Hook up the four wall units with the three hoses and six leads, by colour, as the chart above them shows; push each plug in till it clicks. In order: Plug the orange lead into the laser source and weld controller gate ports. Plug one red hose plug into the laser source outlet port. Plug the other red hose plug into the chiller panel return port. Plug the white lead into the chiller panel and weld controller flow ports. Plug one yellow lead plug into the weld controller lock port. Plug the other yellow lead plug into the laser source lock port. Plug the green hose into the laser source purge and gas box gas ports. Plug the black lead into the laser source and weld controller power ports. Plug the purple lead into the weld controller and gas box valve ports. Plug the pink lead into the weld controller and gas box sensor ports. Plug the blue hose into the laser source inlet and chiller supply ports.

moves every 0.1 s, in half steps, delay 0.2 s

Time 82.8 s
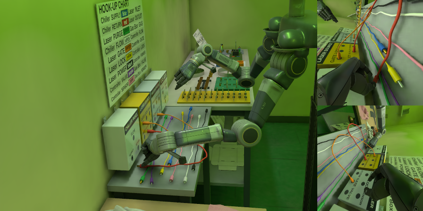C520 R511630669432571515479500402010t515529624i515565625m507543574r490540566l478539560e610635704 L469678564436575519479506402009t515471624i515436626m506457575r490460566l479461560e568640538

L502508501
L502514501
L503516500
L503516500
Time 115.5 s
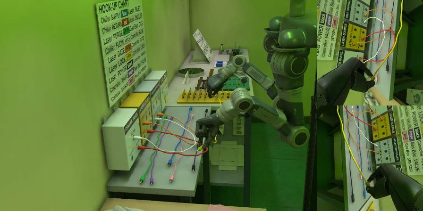C520 R560651685477586545412501452001t511536624i517557625m506545562r490543556l478542551e643654649 L530653547460586468561499421001t513464625i516443626m507455563r490457556l478458551e620655558

R519470466497466498500 L530466533504536498500
R493468464499464502500 L509462550502536501500
R465464463501466506500 L487460566502534504500
R447462464504468508500t508523491i504477490 L470458578499532507500t505473489i505527487
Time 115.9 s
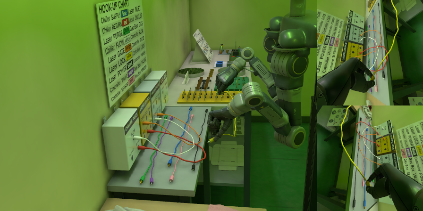C520 R569644678467588535427500431000t512536624i517557625m506545562r490543556l478542551e640655650 L541647551455587482537500407001t513464625i516443626m507455563r490457556l478458551e615655558

R433462466505472509500t507518494i502483493e443496583 L459460582500528510500t504479492i504522491
R426466468505476509500t508520492i504481491e442488579 L452460582501524511500t504476491i504524490
R425470472504478511500t505523491i504478490 L447464578500522513500t505473489i505527488
R424472474504480511500t504525490i504476489 L447468575500520513500t505472489i505528487e435484493
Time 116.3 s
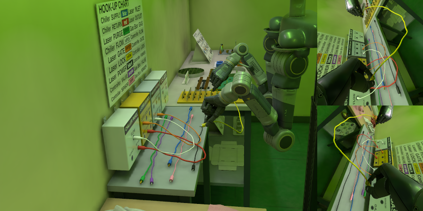C520 R557636669455585528447499415001t514535624i516558625m506545562r490543556l478542551e629655666 L534638568447585494513501401001t513465625i516443626m507455563r490457556l478458551e602655553

R423476476504482511500 L446472572500518510500t505472488e436482494
R422480477503482510500 L442478569500518510500e440480502
R421486482503482510500 L440484565500516510500
R420492486503484510500 L439490559501514508500
